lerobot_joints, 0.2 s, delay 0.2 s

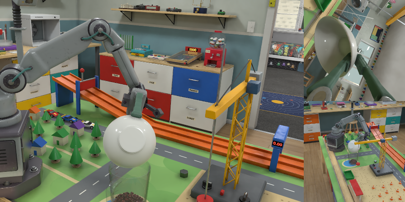R joints -3 55 99 -74 93 51, 391 -186 282, -22 -97 -7, 20 -12 97, 4. Camera 230 -928 578, 25 92 -31, 97 -25 5
{"j1.pos": -3.2, "j2.pos": 54.5, "j3.pos": 98.5, "j4.pos": -73.7, "j5.pos": 93.4, "j6.pos": 51.5, "grip.pos": 4}

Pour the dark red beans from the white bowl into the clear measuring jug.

{"j1.pos": -2.0, "j2.pos": 45.2, "j3.pos": 97.3, "j4.pos": -67.3, "j5.pos": 86.5, "j6.pos": 41.7, "grip.pos": 0}
